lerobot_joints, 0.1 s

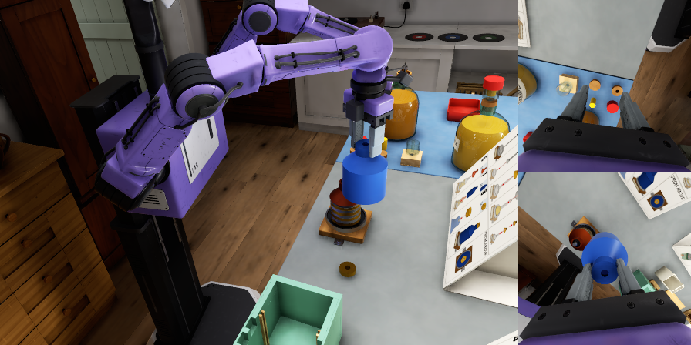R joints 140 1 42 65 122 102 -44, 547 -36 305, 0 0 -100, 76 -65 0, 44. L joints 146 -7 -20 89 39 -73 82, 542 333 193, 0 0 -100, -100 10 0, 57. Torso joints 693. Base. Camera 594 -819 768, -30 78 -55, 95 29 -11
{"right_j1.pos": 140.3, "right_j2.pos": 0.6, "right_j3.pos": 42.3, "right_j4.pos": 64.6, "right_j5.pos": 122.3, "right_j6.pos": 102.0, "right_j7.pos": -44.0, "right_grip.pos": 46, "left_j1.pos": 146.1, "left_j2.pos": -6.7, "left_j3.pos": -20.4, "left_j4.pos": 88.5, "left_j5.pos": 39.3, "left_j6.pos": -73.3, "left_j7.pos": 81.9, "left_grip.pos": 60, "t1.pos": 693.4, "forward.pos": 0.0, "left.pos": 0.0, "turn_left.pos": 0.0}

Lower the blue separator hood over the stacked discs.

{"right_j1.pos": 143.3, "right_j2.pos": -3.9, "right_j3.pos": 46.0, "right_j4.pos": 64.4, "right_j5.pos": 124.3, "right_j6.pos": 104.1, "right_j7.pos": -40.3, "right_grip.pos": 35, "left_j1.pos": 146.0, "left_j2.pos": -6.7, "left_j3.pos": -20.4, "left_j4.pos": 88.6, "left_j5.pos": 39.3, "left_j6.pos": -73.1, "left_j7.pos": 81.8, "left_grip.pos": 60, "t1.pos": 694.1, "forward.pos": 0.0, "left.pos": 0.0, "turn_left.pos": 0.0}
